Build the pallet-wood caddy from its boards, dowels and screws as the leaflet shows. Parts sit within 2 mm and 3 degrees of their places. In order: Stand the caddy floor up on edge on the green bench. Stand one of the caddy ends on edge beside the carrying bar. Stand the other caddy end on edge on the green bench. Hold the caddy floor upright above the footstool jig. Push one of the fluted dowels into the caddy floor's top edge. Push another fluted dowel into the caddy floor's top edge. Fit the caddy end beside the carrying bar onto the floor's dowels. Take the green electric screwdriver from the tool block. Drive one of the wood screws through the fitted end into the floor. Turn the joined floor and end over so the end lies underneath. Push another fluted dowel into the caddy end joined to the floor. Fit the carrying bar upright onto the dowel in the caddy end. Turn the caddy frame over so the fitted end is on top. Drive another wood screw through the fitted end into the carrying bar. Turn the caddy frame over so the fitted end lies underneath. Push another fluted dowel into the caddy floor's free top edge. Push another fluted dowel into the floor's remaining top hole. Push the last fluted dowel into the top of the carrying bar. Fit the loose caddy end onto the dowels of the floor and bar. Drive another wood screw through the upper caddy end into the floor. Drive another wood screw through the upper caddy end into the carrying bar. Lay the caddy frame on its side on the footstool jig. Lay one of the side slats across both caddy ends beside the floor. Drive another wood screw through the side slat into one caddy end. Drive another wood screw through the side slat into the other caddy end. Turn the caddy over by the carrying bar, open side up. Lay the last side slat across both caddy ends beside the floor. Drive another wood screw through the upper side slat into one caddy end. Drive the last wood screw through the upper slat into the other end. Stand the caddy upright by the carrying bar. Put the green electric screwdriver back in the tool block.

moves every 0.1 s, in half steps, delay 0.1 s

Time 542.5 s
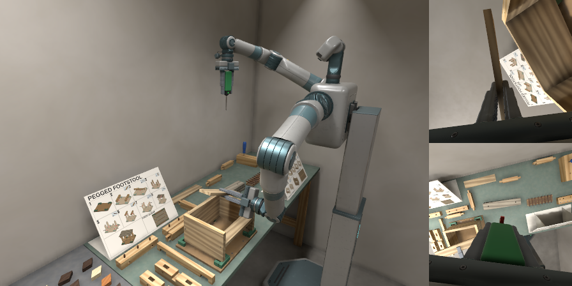C517 R517536606500600501585500553042e591490646 L506635504420501561474590464011e546561424

L498482504465500527500
L498490504465500527500
L498494504465500527500
L498496504466500528500
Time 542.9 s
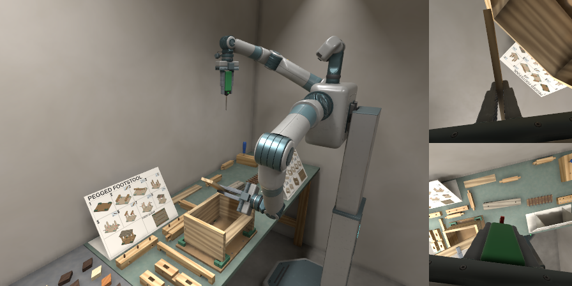C517 R517536606500600501585500553042e591490646 L505633504420501560459573445011e544558425

L499496506468500527500
L499496506467500526500
L499496506465500527500
L500498503465502527500
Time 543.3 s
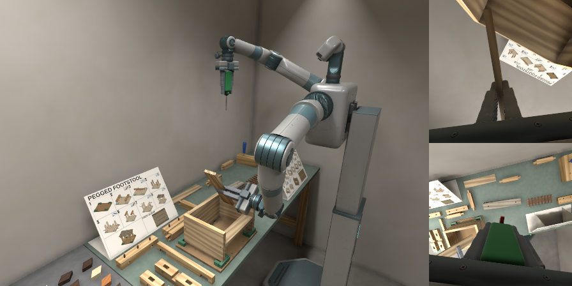C517 R517536606500600501585500553042e591490646 L504633505420501560450555433011e545558425

L500498503465502527500
L500498503465500527500
L498496504465500527500
L498496504465500527500
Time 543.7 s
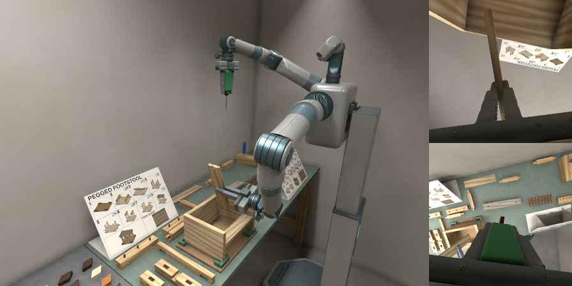C517 R517536606500600501585500553042e591490646 L503633506420501560442528423011e544558425

L498496504467500526500
L498498504468500527500
L498498504466500528500
L498498504465500527500
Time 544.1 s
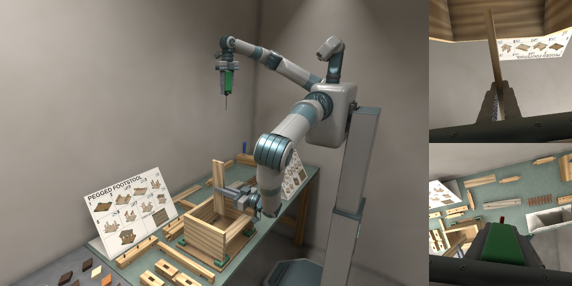C517 R517536606500600501585500553042e591490646 L503633506420500560440505420011e544558425

L498496504465500527500
L499496506465500527500
L499496506465500527500
L500498503465500527500
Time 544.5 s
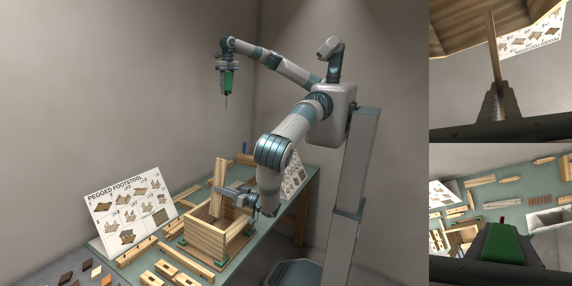C517 R517536606500600501585500553042e591490646 L502633507420500560441475423011e544559425

L500498503465500527500
L500496503466500528500
L498496504468500527500
L498496504467500526500
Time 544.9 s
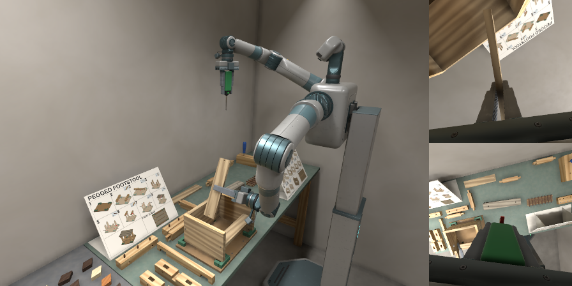C517 R517536606500600501585500553042e591490646 L501633507420500560447453429011e544559425

L498498504465500527500
L499498506465500527500
L499498506465500527500
L498496504465500527500
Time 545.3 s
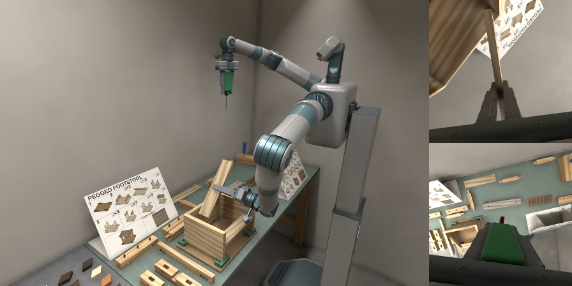C517 R517536606500600501585500553042e591490646 L500633508420500560457429443011e544560426

L498498504465500527500
L498504504465500527500
L498514504467500526500
L500526503467500526500
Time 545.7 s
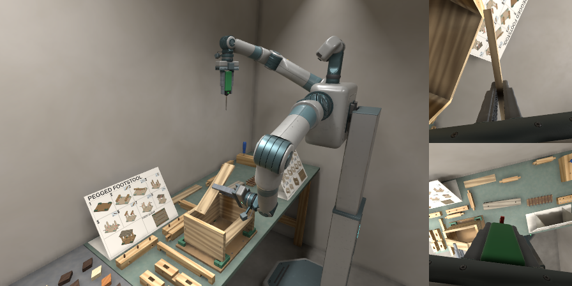C517 R517536606500600501585500553042e591490646 L499634509420500560470413460011e545561426

L500536503465500527500
L500544503465500527500
L498548504465500527500e529554498
L498552504467500526500
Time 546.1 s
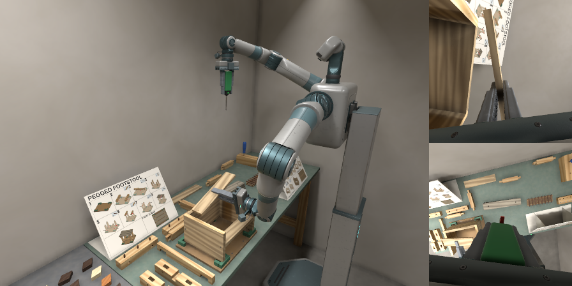C517 R517536606500600501585500553042e591490646 L498640509420500560483404477011e547566425

L500552503465500524500
L500550503467500516500
L500544503471500505500
L501534502476500495500
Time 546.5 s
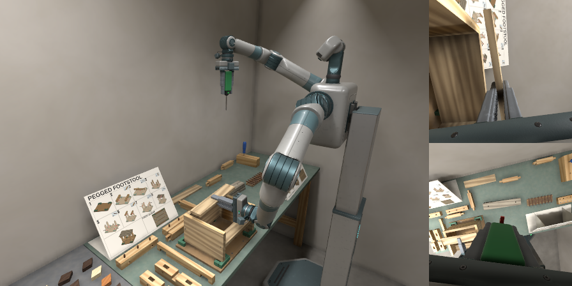C517 R517536606500600501585500553042e591489646 L498651510420503560495400499011e552576426

L501522502484500492500
hold
L504504502
L503498500499500498500
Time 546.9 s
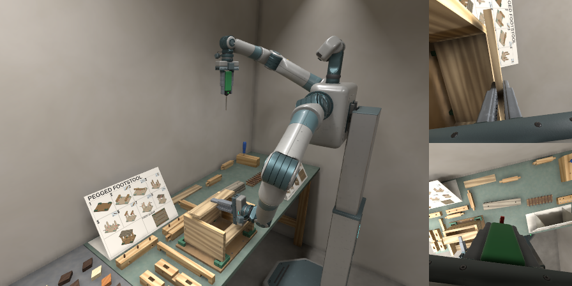C517 R517536606500600501585500553042e591489646 L497654510420510560492401506011e551574426

hold
L503496500
hold
L503500500
L502504499
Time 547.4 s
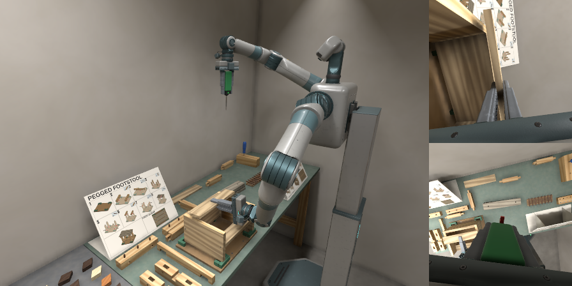C517 R517536606500600501585500553042e591489646 L497654510420511560491401507011e551574426

L502508499
L500512497
L502512499
L502508499
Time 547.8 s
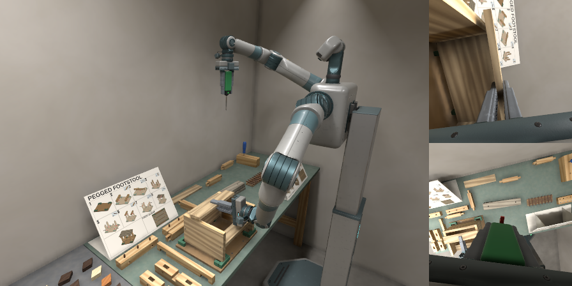C517 R517536606500600501585500553042e591489646 L497656510420511560491401507011e552576426

L503504500
hold
hold
hold
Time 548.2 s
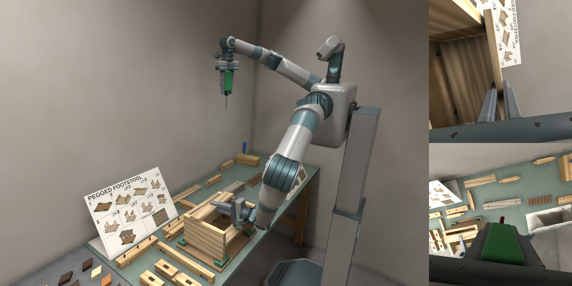C517 R517536606500600501585500553042e591489646 L497657510420511560491401507011e552577426

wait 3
L506498501
hold
hold
R515504509 L504498499500500500515
R525516519500498500500
R542534536500496500500
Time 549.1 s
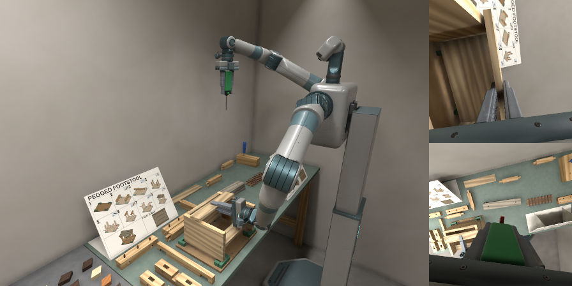C517 R518537606500600501585500553042e591490646 L497657510420511560491401507026e552577426

R558546549500494500500 L504498502500500500508
R571558559500494500500 L506498501
R576562563499494498500 L509500498
R577566564499494498500e551532592 L520498487
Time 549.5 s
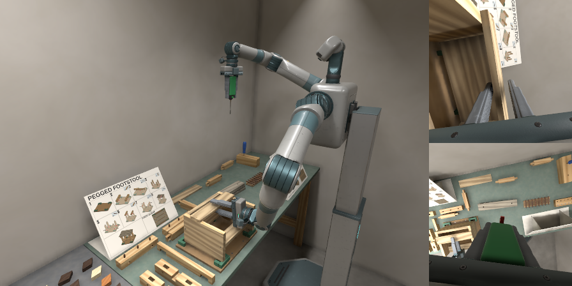C517 R527546615499600501583500556042e598494664 L497657510421511560491401507034e552577426

R578566562499494498500e553532585 L535496476
R578566562500494500500e556534583 L548484463
R578564562500494500500e558538579 L557470459
R577564564500494500500e558542576 L557446459
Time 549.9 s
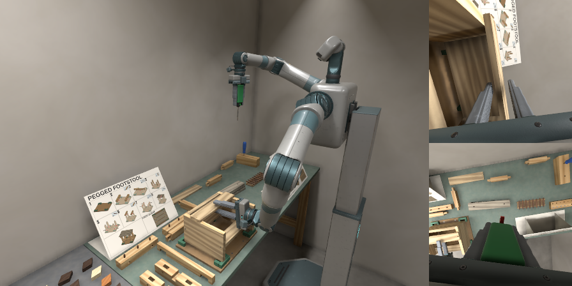C517 R538557625499600501581500558042e606498676 L502657506421511560491401507034e553575425

R577566564499494498500e560544572 L553430464
R576566566499492498500e562544568 L546420467
R576566566e566542563 L539420472
R576566566502492499500 L531432478
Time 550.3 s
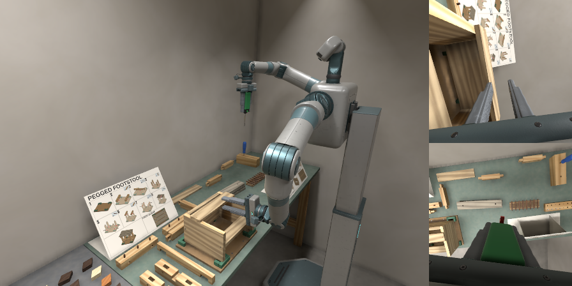C517 R551569636499600500579500561042e617506690 L511647500421512560490401507034e549564423

R576566563502494499500 L523450485
R576566563500494500500 L514472492
R576566563500494500500
R577566564500494500500
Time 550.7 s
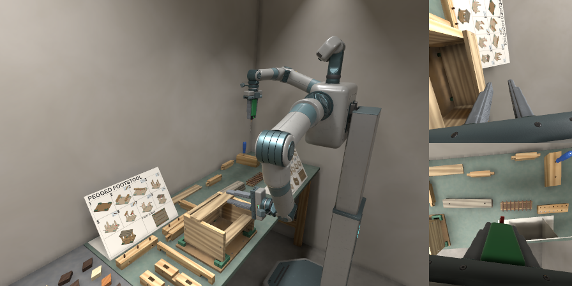C517 R565583649499600500576500565042e634516703 L515637497421512560491401507034e544555425

R577566564500492500500
R577566564e586542537
R576566563500494500500
R576566563502494499500
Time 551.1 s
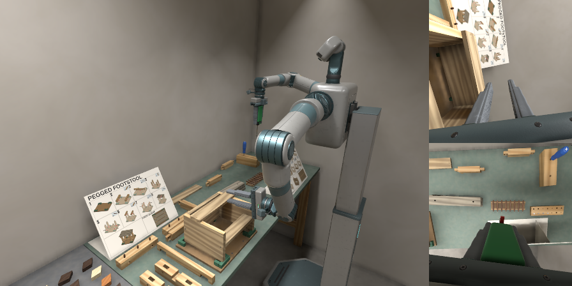C517 R576594658499600500574501568042e645522709 L515637497421511560491401507034e544555425

R574566564502492499500
R574566564500492500500
R576566566500494500500
R577566564500494500500
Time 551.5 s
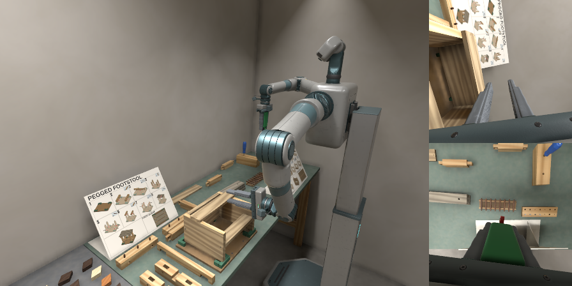C517 R588606670499600500571500571042e661530713 L515637497421511560491401507034e544555425

R577566564500494500500
R576566563500494500500e595532502
R576568563502494499500e590530499
R574566564503494500500e586526494
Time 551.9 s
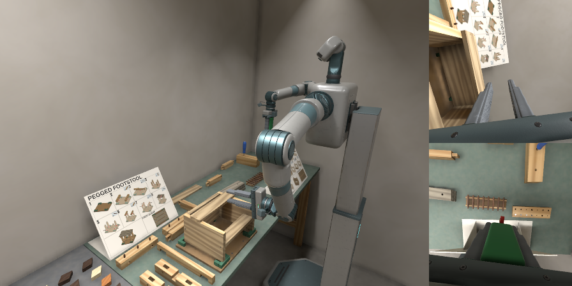C517 R603620682499600500568501574042e683539715 L515637497421511560491401507034e545555424

R574568564502492499500e584528491
R574566564500492500500e581526488
R576566563500494500500e577520486
R576566563501494502500
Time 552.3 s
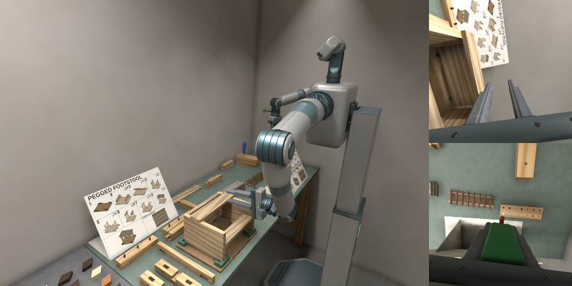C517 R615632694500600500564500577042e697544713 L515637497421511560491401507034e545555424

R573564562501494502500
R568566559503494500500
R562566551502496499500
R545566536502496499500
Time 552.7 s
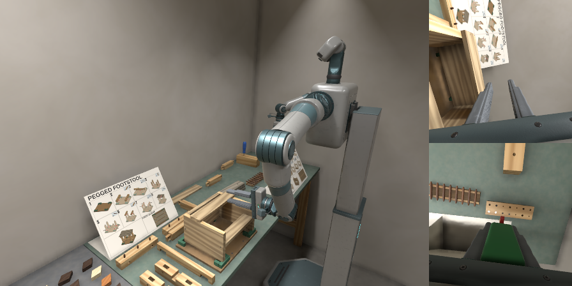C517 R628644705499600500562500579042e708547710 L515637497420511560491401507034e544555425

R527560522
R512548509
R504534502
R502516499
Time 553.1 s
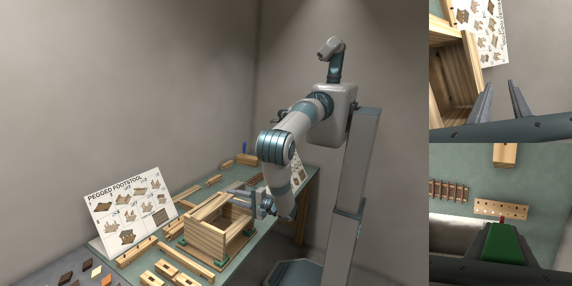C517 R632654708500600500560500580042e709549710 L515637497420511560491401507034e544555425

hold
L503498498
hold
R502496499
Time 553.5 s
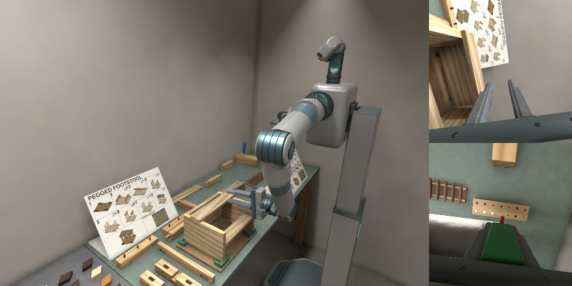C517 R632657708500600501560500580042e708550710 L515637497420511560491401507034e544555425

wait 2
R499496498 L500500497
R497496500
hold
R499498498
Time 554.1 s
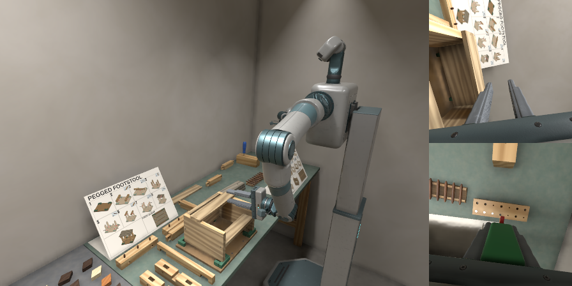C517 R632657709500600500560500580042e707550710 L515637497420511560491401507034e544555425

hold
hold
hold
R502502499
R502510499
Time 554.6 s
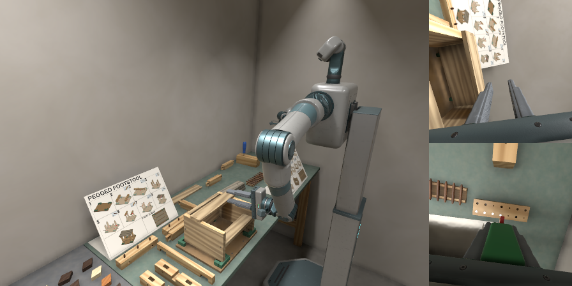C517 R632657709500600500560500580042e707550710 L515637497420511560491401507034e544555425

R503522498
R503532498e485506504
R503538498
R503538500
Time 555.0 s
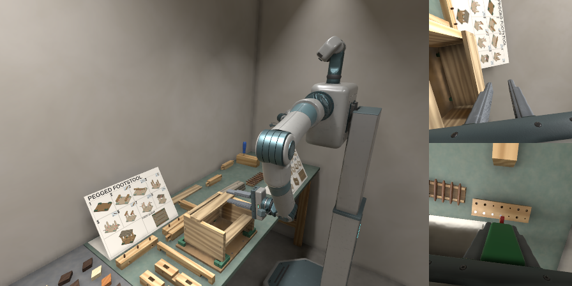C517 R632662708500600500560500580042e705552711 L515637497420511560491401507034e544555425

R502532499
R502524499
R502516499
R502514499
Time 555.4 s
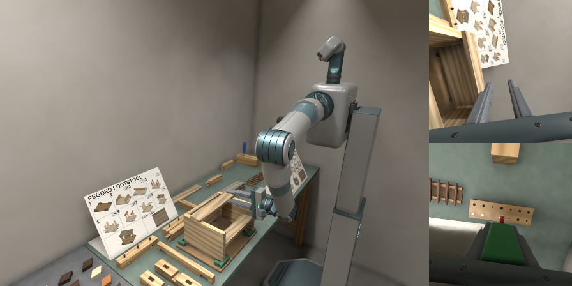C517 R632668708500600500561500580042e703554711 L515637497420511560491401507034e544555425

R500510500
R499506498
R499504498
R502502496
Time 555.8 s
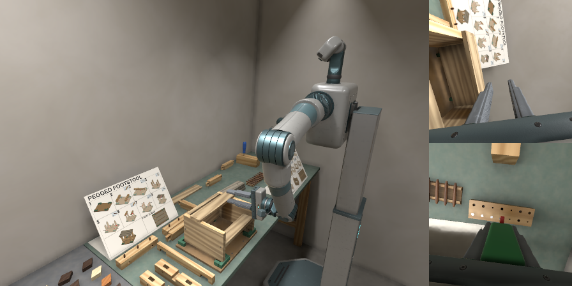C517 R631669708500600501560500580042e702555711 L515637496420511560491401507034e544555425

R505502496 L502498499
R508502497
R507502500498500501500
R507502502
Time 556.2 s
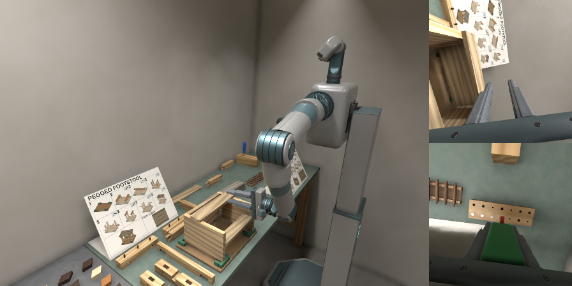C517 R632669708499600501560500580042e703555711 L515637496420511560491401507034e544555425

R504502505
R500502503
hold
R500500497
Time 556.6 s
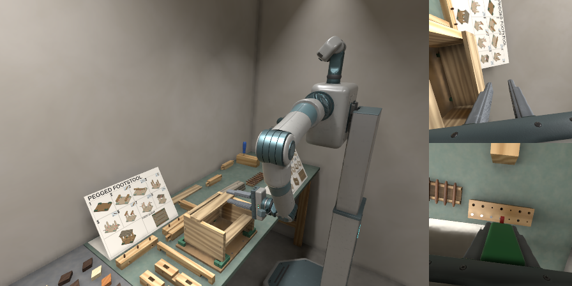C517 R632669709499600500560500580042e703555711 L515637496420511560491401507034e544555425

R503494498
R505488496
R503482498
R502478499
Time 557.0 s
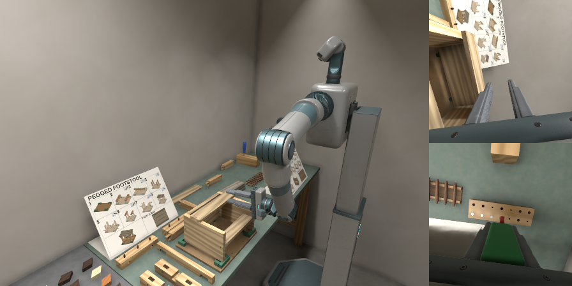C517 R632668709500600500560500580042e703554711 L515637496420511560491401507034e544555425

R502476499
R502476499
R502476499
R502478499
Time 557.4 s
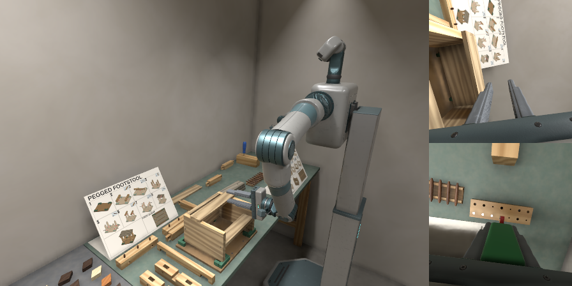C517 R632665709499600500560500580042e705553711 L515637496420511560491401507034e544555425

R502474499
R502470499
R502464499
R500460497
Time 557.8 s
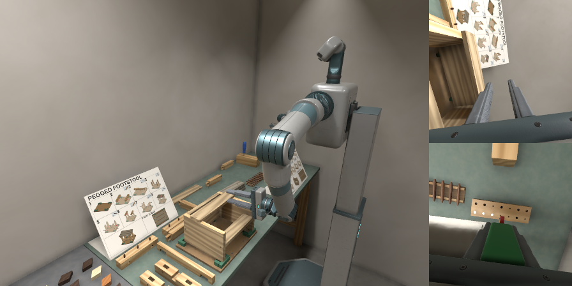C517 R632660709499600500560500580042e707551710 L515637496420511560491401507034e544555425

R502462499
R502470499
R502482499
hold
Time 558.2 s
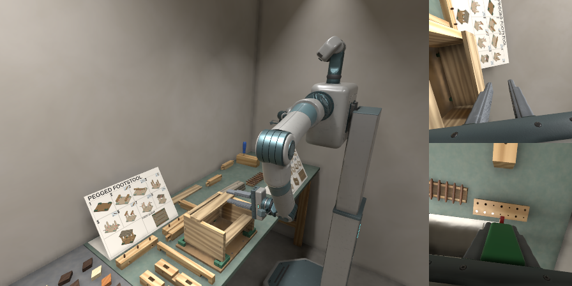C517 R632655708499600500560500580042e708550710 L515637496420511560491401507034e544555425

hold
hold
R503488500
R501478502
R502460506e504482499
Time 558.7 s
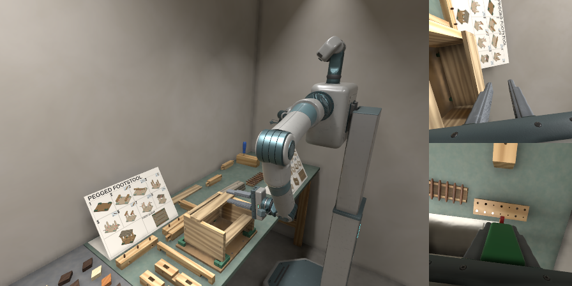C517 R632654709499600500560500580042e709549710 L515637496420511560491401507034e544555425

R502446509
R504436512
R504436512
R503446508499500498500
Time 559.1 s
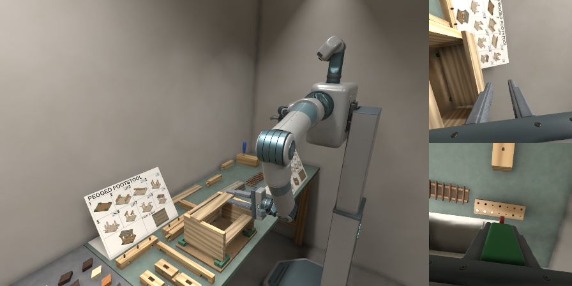C517 R632644711499600500560500580042e712546709 L515637496420511560491401507034e545555424

R502460506
R501478502
hold
hold
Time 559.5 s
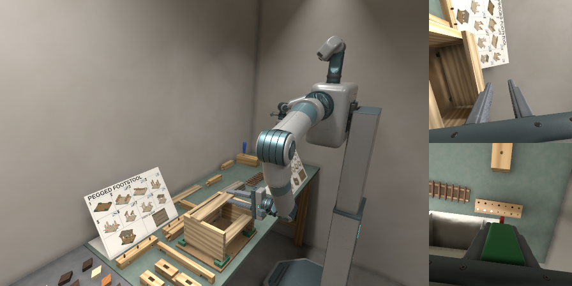C517 R632640712500600500560500580042e712545709 L515637496420511560491401507034e545555424

R502496499
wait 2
B498506505
B495517512
B492529521
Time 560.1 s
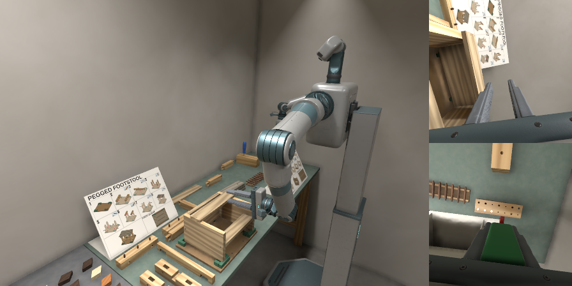C517 R630640711500600499560501580042e709545707 L515637494420511559491401507034e546555420

B489539528
B485548536
B483556541
B481560544
